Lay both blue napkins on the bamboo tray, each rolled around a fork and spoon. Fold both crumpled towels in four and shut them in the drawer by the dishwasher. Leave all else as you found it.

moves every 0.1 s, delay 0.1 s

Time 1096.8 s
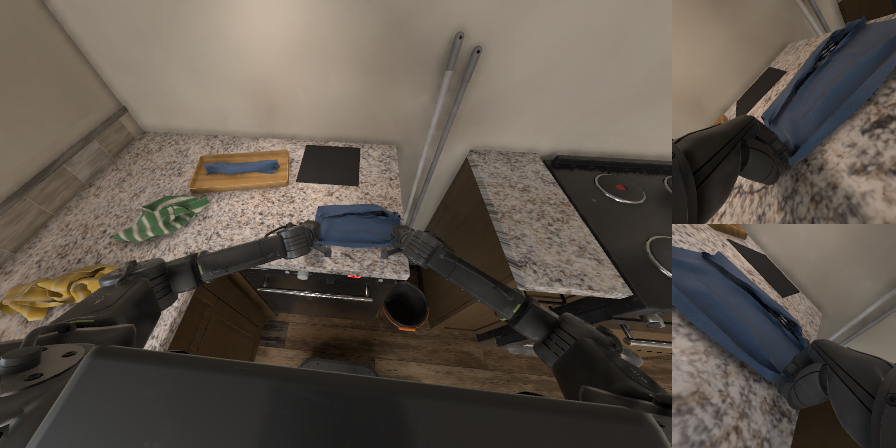C555 R542654340500600507500493600000t513542600i514551605m503548604r489546602l477548592e596604260 L480654344501600507482507402000t509458600i515452604m503451605r489457602l476454591e407601285 E506554

Rr500499500 L499503500500500500500i501518492
hold
Rm500493497
hold
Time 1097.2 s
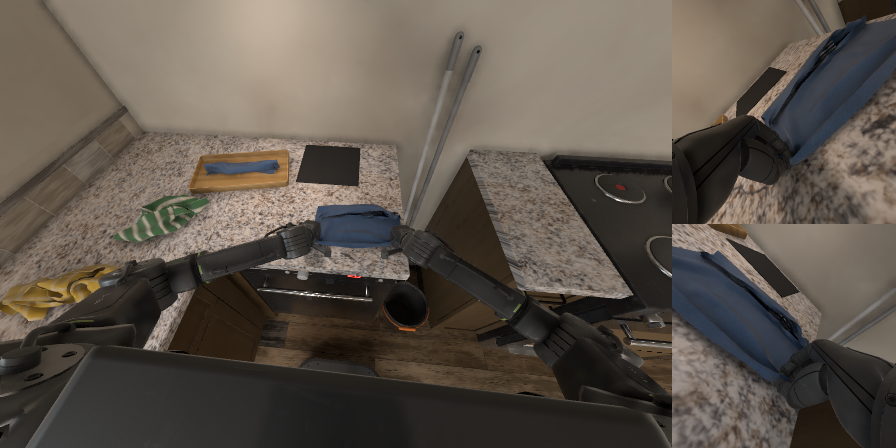C555 R542654340500600507500493600000t514542600i517551605m503548604r489545602l477547592e596604260 L480654344501600507482507402000t510458600i518453605m503451605r489457602l476455591e407601285 E506554

hold
R500500500m501493497 L500500500
R500496501 L500497502
R500491503 L500492505
R500486506 L500486507i498518492
R500482507 L500482509
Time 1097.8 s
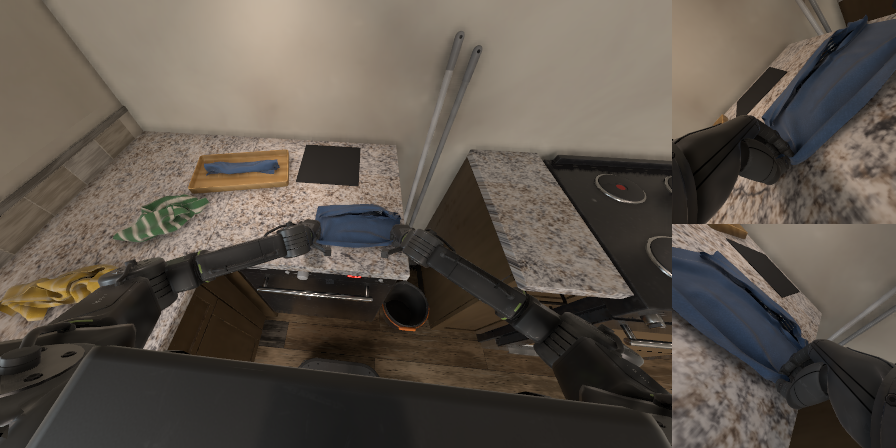C555 R542653340500600506500494600000t514542600i517551605m504548604r489545602l477547592e596604260 L480653344501600507482507402000t511458600i519453605m503451605r489457602l476455591e407601285 E506554

R501481508 L501480510r500501500
R501480510 L501481512t506477486m501510495
R501481513500499499500 L502482513499501500500
R501482514500498500500 L502483514l501501500
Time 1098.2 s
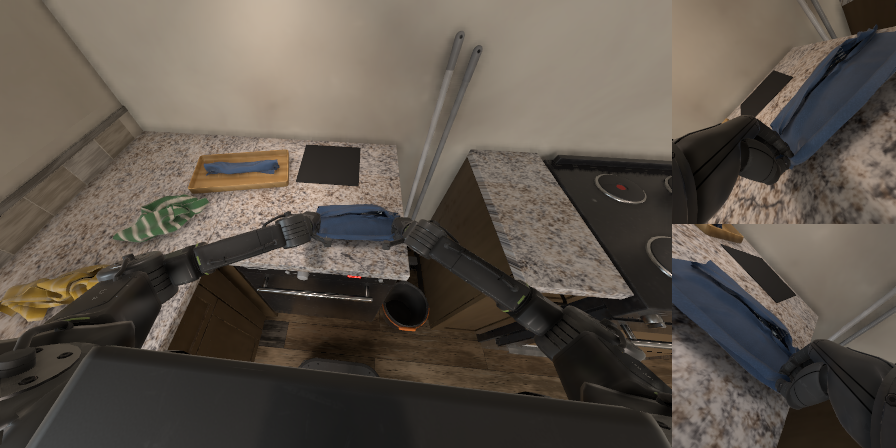C555 R543647343500600506500494600000t514542600i517551605m504548604r489545602l477547592e597602262 L480647347501600507482507402000t510458600i518453605m503452605r489457602l476455591e407599287 E506554

R502483515 L502483515499502500500i499519491m500511495
R502485516499498500500 L501484515
R502486517 L501485516499502500500t507477485i499519491
R502487518499498500500 L501487517
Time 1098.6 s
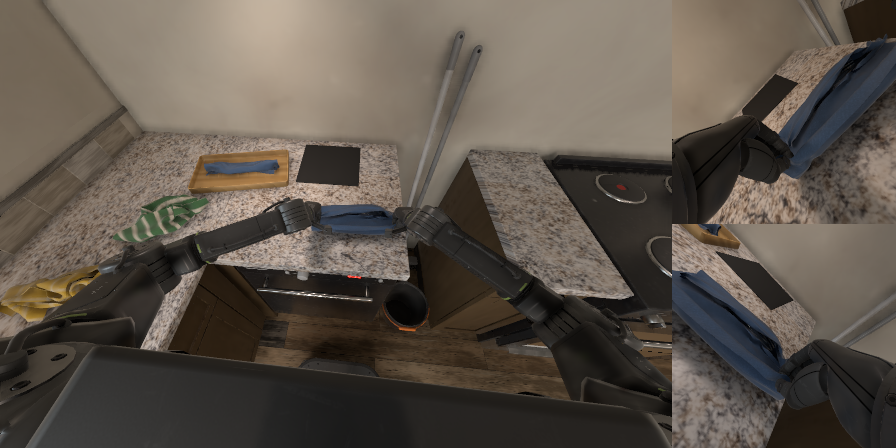C555 R543642348500600506498494600000t514542600i517551605m504548604r489545602l477547592e596600266 L481642352501600506480506402000t510458601i517452605m503451606r489458602l477456591e408596291 E506554

R502488518499498500500 L502488519499501501500r500501500
R502489519499498500500 L502490520499501501500
R502492520 L502492520
R502494520499499500500 L502493520499502500500e510491513
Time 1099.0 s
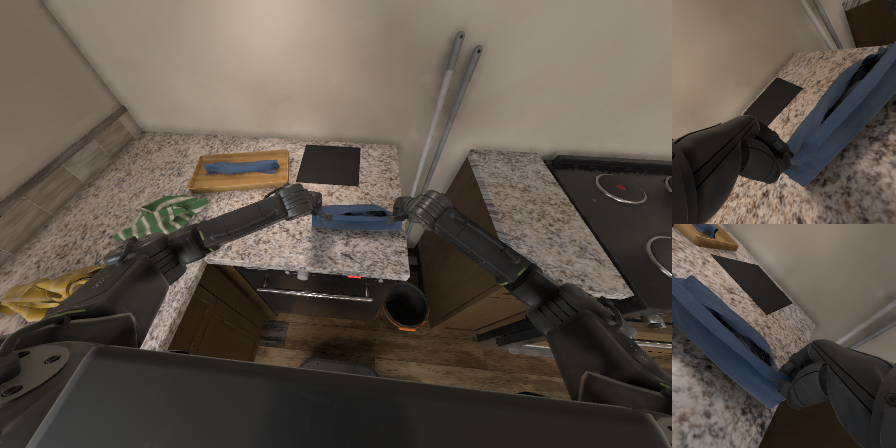C555 R544638354500600504496496600000t514542600i517551605m504548604r489545602l477547592e595597271 L481638359501600504479504402000t510457601i517452605m503451606r489458602l477456591e411594294 E506554

R502495521499498500500 L502495521499502500500i499520491
R502496521498498500500 L502496521498502500500
R502496522498498500500 L502497521t507476485
R502498521498499500500 L502498521498501501500m501511494l500501500
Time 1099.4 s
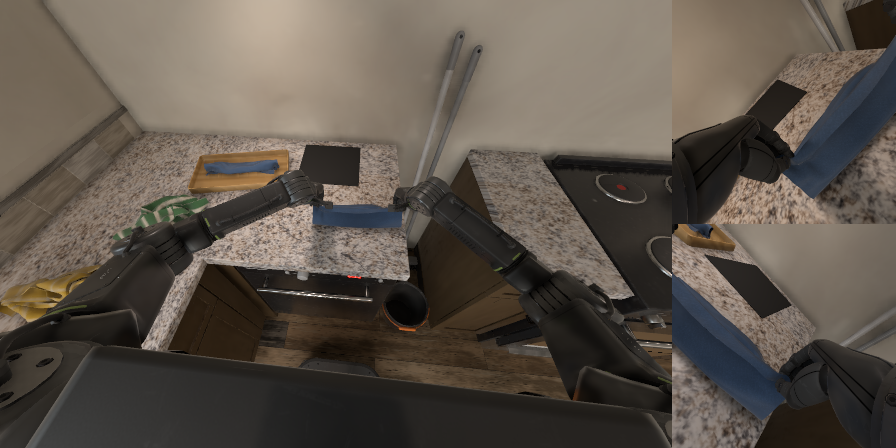C555 R545636361500600502494498600000t514542600i517551605m504548604r489545602l477547592e592595276 L482637366500600502476502403000t511458601i518453605m503452606r489459602l477456591e414591298 E506554

R502500521498499499500 L503500521498501501500
R502503519498498499500 L502503520498501501500
R502505517498498499500 L502505517498501500500r500501500
R502505514 L501505514498501500500t506476484m501512494
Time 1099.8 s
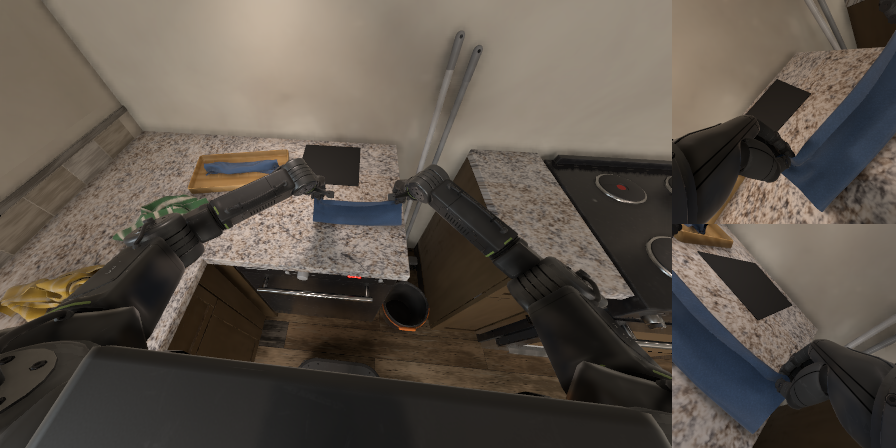C555 R545637368500600499492501600000t514542600i517551605m504548604r489545602l477547592e587593281 L483637373499600499475499403000t511457601i519453606m503452606r489459602l477457591e419589302 E506554

R501504510499499500500 L501504510
R500502506 L501502506
Li497520490
Ll500501500
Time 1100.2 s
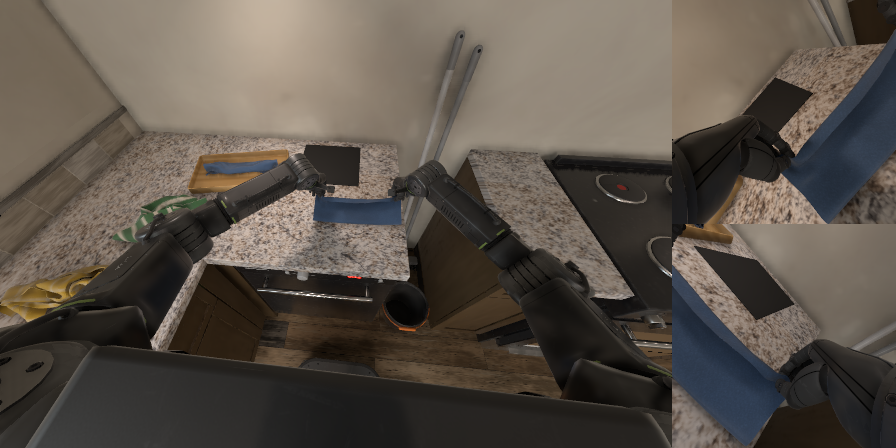C555 R546638373501600497491503600000t514542600i517551605m504548604r489545602l477547592e584592284 L484639377499600497474497403000t511457601i519453606m502452606r489459602l477457591e423589303 E506554

hold
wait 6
R501501501499500500500 L500501501499501500500
R501504505 L500504504
R501507509498499500500 L501507509499501501500
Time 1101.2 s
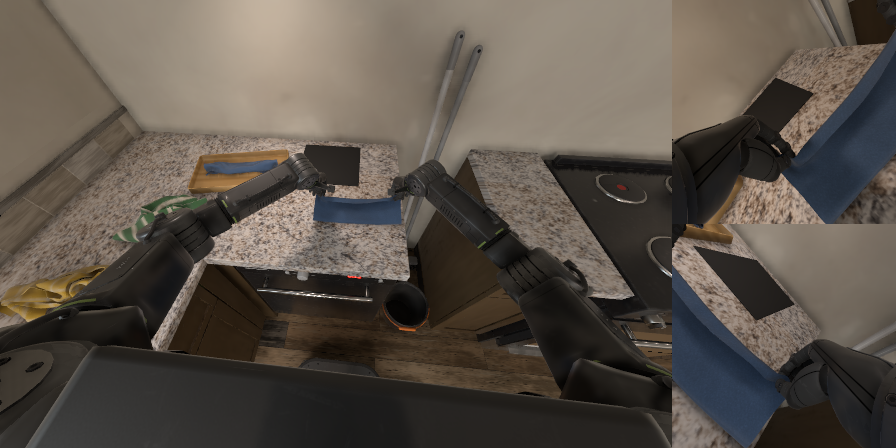C555 R546639373501600497491503600000t514542600i517551605m504548604r489545602l477547592e584592284 L483639378499600497474497403000t511457601i520453605m501453606r489459602l477458591e423589303 E506554

R501510511498498500500 L502510512499501501500
R501512512 L502511513498502501500
R501513513499498500500 L502513512
R501514512499498500500 L501513511498502500500
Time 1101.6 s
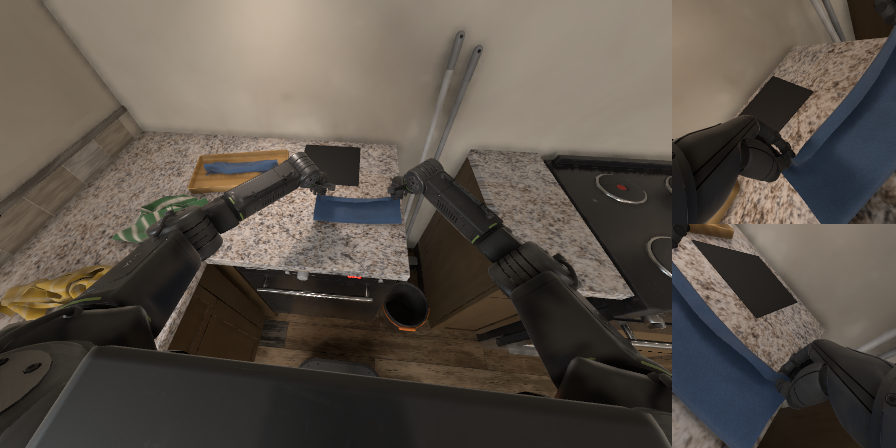C555 R546642377500600495489505599000t514542600i517551605m504548604r489545602l477547592e580592287 L484642382498600495473495404000t511457601i520453605m502453606r489459602l477458591e428588305 E506554

R501514511498498499500 L501514511
R500514509 L501513510499501501500
R500512507499499499500 L501512508499501501500
R501510505 L501510505
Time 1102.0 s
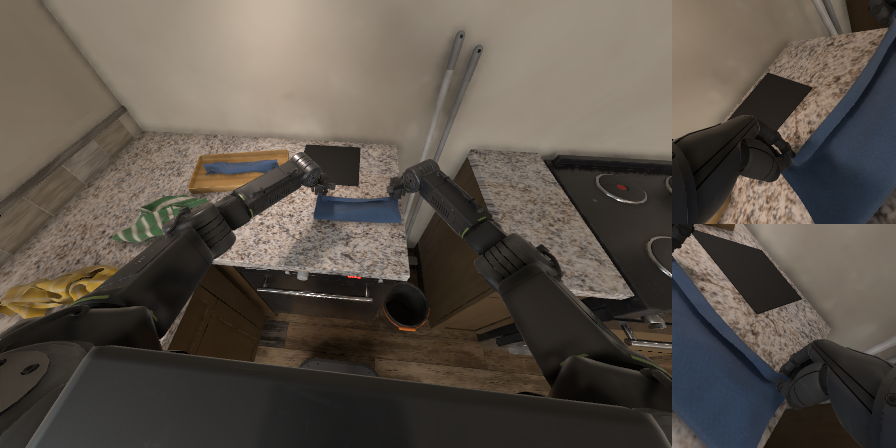C555 R547647381501600492487508599000t514542600i517551605m504548604r489545602l477547592e574590291 L484647386498600493471493405000t511457601i520453605m502453606r489459602l477458591e434588306 E506554

R501507503500499500500 L500507503500501500500
R500503501500499500500
R499501499
hold
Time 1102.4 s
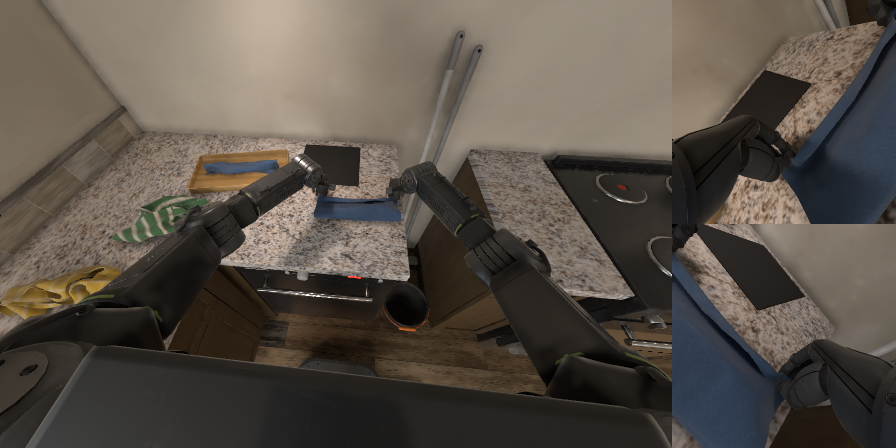C555 R547650383501600492486508599000t514542600i517551605m504548604r489545602l477547592e570590292 L485650388497600492470492405000t511457601i520453605m502453606r489459602l477458591e438588307 E506554

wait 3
L500499498
R500498498
hold
L500499498
hold
hold
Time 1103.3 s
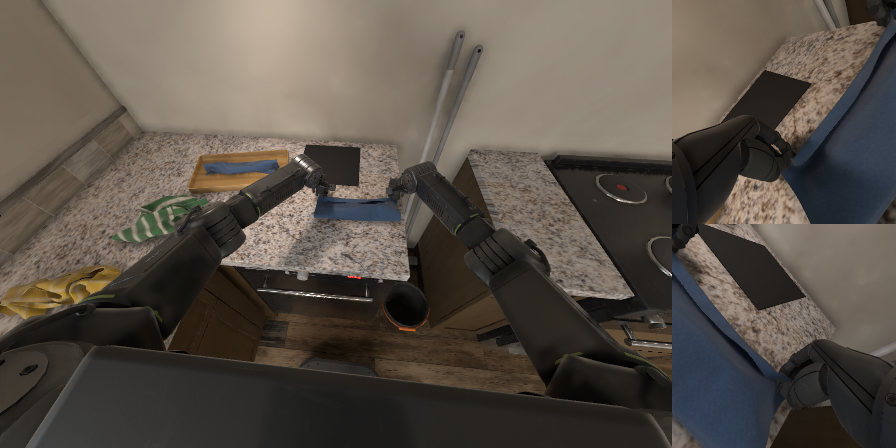C555 R547650383501600492486508599000t514542600i517551605m504548604r489545602l477547592e570590292 L485650388498600492470492405000t512457601i520453605m501453606r489459602l477458591e438588307 E506554

R500499500501500500500 L500499500
R501499503 L500500502501500500500
R501500506503500500500 L501500506502500499500
R501500508503500500500 L501500509503500499500
R501500510504500501500 L501500511504500499500
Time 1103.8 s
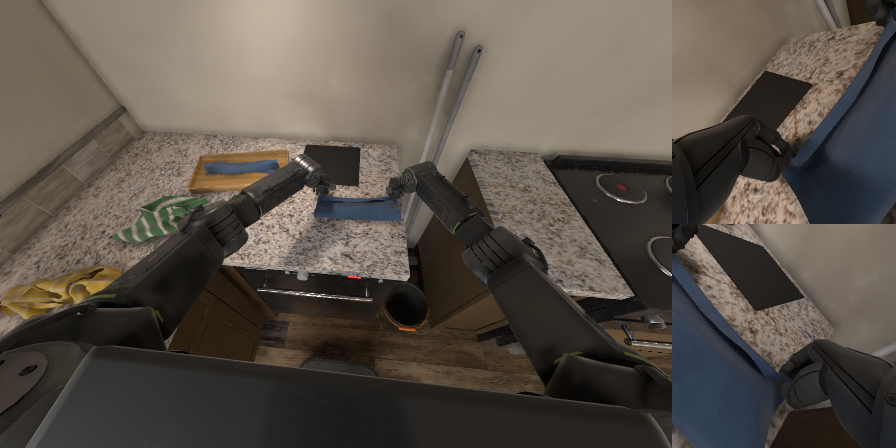C555 R547650385501600493486507599000t514542600i517551605m504548604r489545602l477547592e569589293 L485650389498600493470493405000t512457601i520453605m501453606r489459602l477458591e439588307 E506554

R501500510504500501500 L501500511504500499500
R501500510504500501500 L501499510504500499500
R500499508504500500500 L501499509504500499500
R500499506 L501499506
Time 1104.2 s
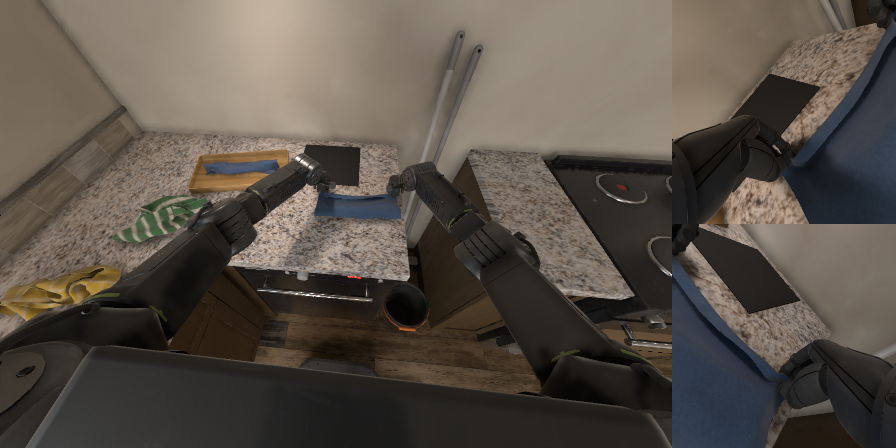C555 R548651389500600497485503599000t514542600i517551605m504548604r489545602l477547592e565588295 L486651393499600497470497405000t512457601i520453605m502453606r489459602l477458591e444586308 E506554

R500499503 L500499504
R500499501502500500500 L500499501501500500500
hold
R500498498501500500500
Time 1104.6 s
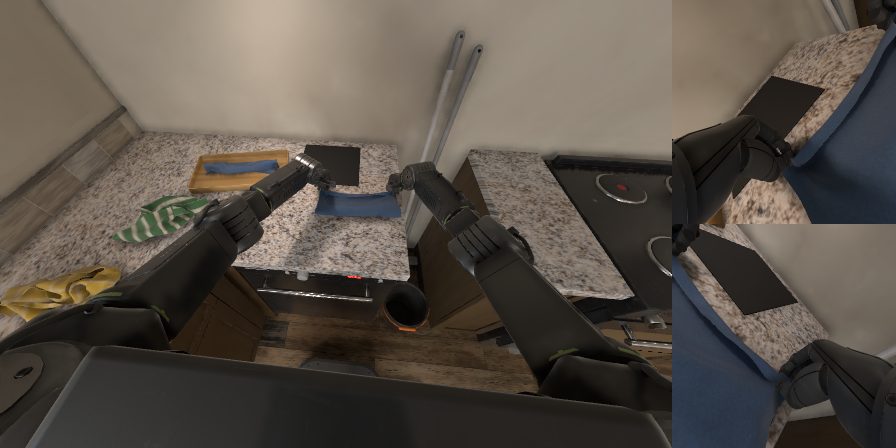C555 R548651391500600500485500599000t514542600i517551605m504548604r489545602l477547592e562586296 L486651396500600499470499405000t512457601i520453605m502453606r489459602l477458591e447585308 E506554

hold
hold
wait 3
R499498496 L499498497
hold
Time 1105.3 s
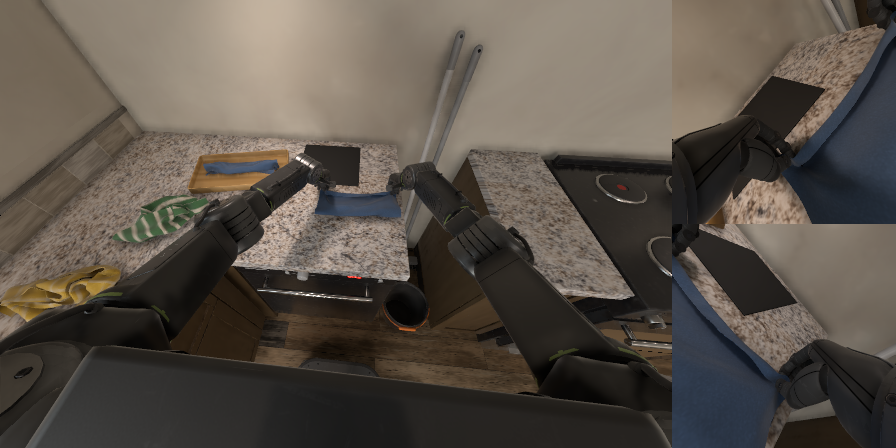C555 R548651391500600500485500599000t514542600i517551605m504548604r489545602l477547592e562586296 L486651396500600500470499405000t512457601i520453605m502453606r489459602l477458591e447585309 E506554

hold
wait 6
R500499497t502519489i499482493 L500499497t505480488i497517492m502509495r500499500l500499500
Rt501512494i500486495m500496498r500502500l500501500 L500499497501500500500t503495497i497508496m502503497r500494500l499495501
R500500498501500500500t500496502i501494499m500501500r500505500l500505500 L500500497502500499500t502508503i499501499m502500499r500493500l500493500
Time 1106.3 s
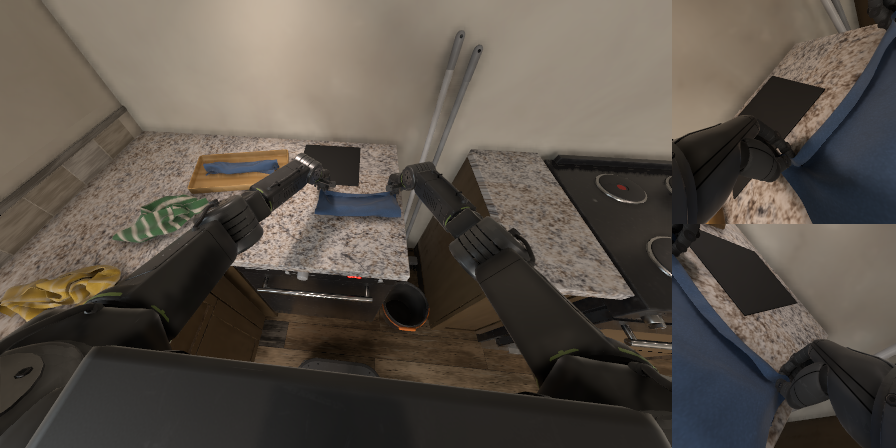C555 R548651391500600500485500599000t514542600i517552605m504547604r489545602l477547592e563587296 L486651396500600500470499405000t511457601i519453605m502453606r489459602l477458591e447585309 E506554

R500500498502500500500t499484504i502501500m500506501r500507499l500508500 L499500498503500499500t502517504i500495500m501495500r500488501l500488500
R500500499503500501500t498484504i501500500m500504501r500506500l500506500 L499500499503500499500t503516504i500498500m501499499r500495500l500495500
R500499501505500501500t498481503i500506500m500507501r500507500l500507500 L499499501505500498500t502517502i500493500m501493500r500493500l500492500
R501498504507501501500t500493501i500502500m500502500r500503500l500502500 L501498504507499498500t500504500i500499500m500499500r500499499l500498500
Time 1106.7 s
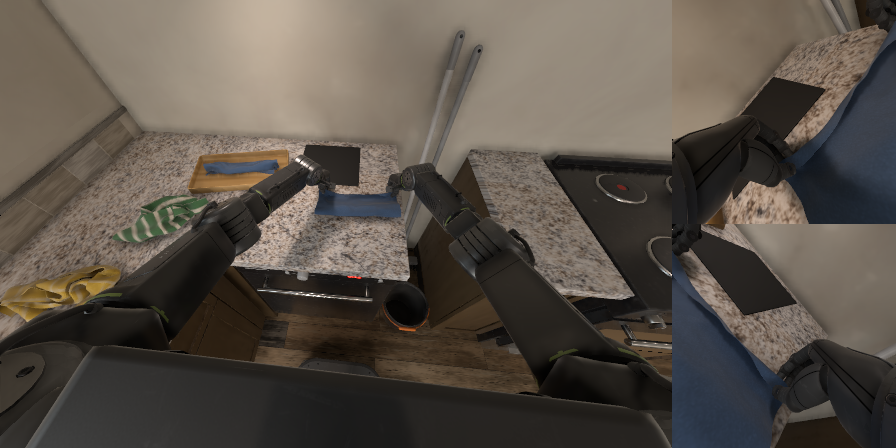C555 R548651391500600502485498599008t513531603i518551605m504552605r489551602l477553592e563587296 L486651396500600502470502405008t512470604i518450605m503449605r489449603l477448592e446586308 E506554

R502497511512502501500t500494500i500505500m500505500r500505500l500505500 L501497511511498496500t500505500i500494500m500494500r500494500l500494500
R502495516516503502500t500499500i500502500m500502500r500503500l500503500 L502495517515497495500t499500500i500498500m500498500r500497500l500497500
R502487513515504502500t500496500i500505500m500505500r500505500l500505500 L501488513515496495500t500505500i500494500m500494500r500493500l500493500
R501479505512505501500t500498500i500502500m500502500r500502500l500503500e518506492 L500480505512496497500t500502500i500498500m500498500r500498500l500498500
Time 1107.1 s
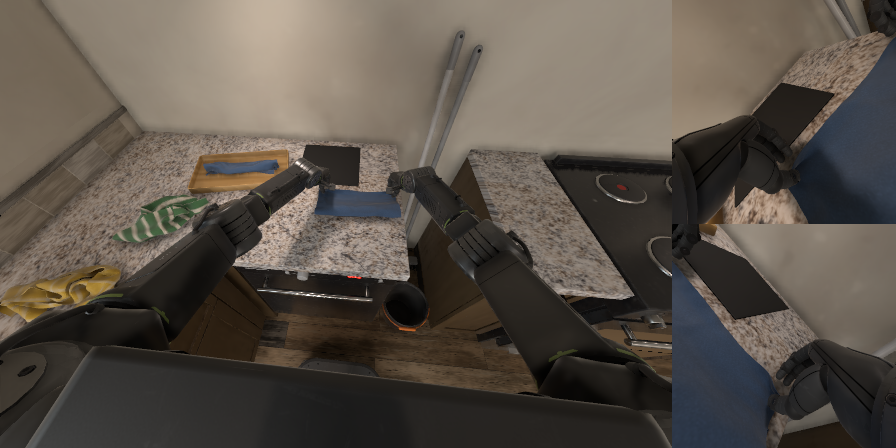C555 R548651395498599513487487598022t512522604i518556605m503556605r489557602l477558592e562588296 L486651400504599513472513405020t513477605i518445605m503445605r489444602l477443592e447587308 E506554

R500474497508505501500t500495500i500505500m500506500r500505500l500505500e526507489 L499475496508496498500t500507500i500493500m500493500r500494500l500494500e475503498
R499476491504504501500t500498500i500502500m500502500r500502500l500502500 L499475492504497499500t500501500i500498500m500499500r500499500l500499500
R498481489501503501500t500494500i500506500m500506500r500506500l500506500 L499479490501497500500t500506500i500494500m500494500r500494500l500494500
R498485487498503500500t500497500i500502500m500502500r500502500l500502500 L499485488498498500500t500502500i500499500m500499500r500498500l500498500
